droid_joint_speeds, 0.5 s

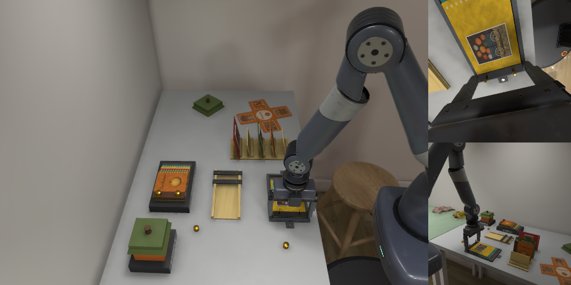R joints 9 45 113 0 22 76, 393 -50 30, 1 0 -100, -100 -9 -1, 105. Torso joints 521. Base. Camera 475 604 869, 15 -74 -66, -99 -16 -5

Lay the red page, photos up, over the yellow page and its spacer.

[0.06, -0.27, -0.08, -0.02, 0.38, -0.04, 0.41, 0.000, 0.000, 0.000, 0.000]
